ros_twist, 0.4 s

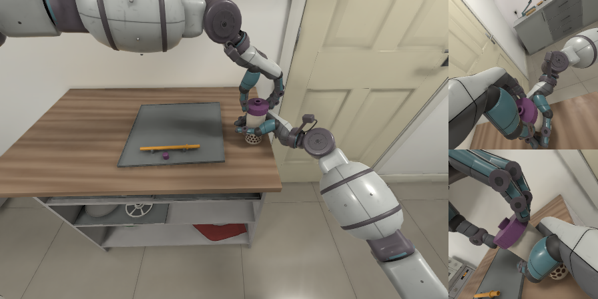R 735 158 57, -35 92 -20, 94 35 -4, 0, tips 22 44 150, 30 68 151, 6 58 148. L 749 106 151, 1 1 -100, -58 81 0, 60, tips 23 -15 153, 30 -95 154, 6 -97 154. Camera 230 28 484, 65 24 -72, 34 -94 0

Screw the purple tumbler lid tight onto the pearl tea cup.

right_twist: {linear: {x: 0.000, y: 0.000, z: 0.000}, angular: {x: 0.00, y: 0.00, z: 0.00}}
right_gripper: {position: 0.000}
right_thumb: {thumb_x: 0.000, thumb_y: 0.000, thumb_z: 0.000}
right_index: {index_x: 0.000, index_y: 0.000, index_z: 0.000}
right_middle: {middle_x: 0.000, middle_y: 0.000, middle_z: 0.000}
left_twist: {linear: {x: -0.001, y: 0.007, z: 0.000}, angular: {x: 0.01, y: 0.00, z: -1.25}}
left_gripper: {position: 0.045}
left_thumb: {thumb_x: 0.000, thumb_y: 0.000, thumb_z: 0.000}
left_index: {index_x: 0.000, index_y: 0.000, index_z: 0.000}
left_middle: {middle_x: 0.000, middle_y: 0.000, middle_z: 0.000}
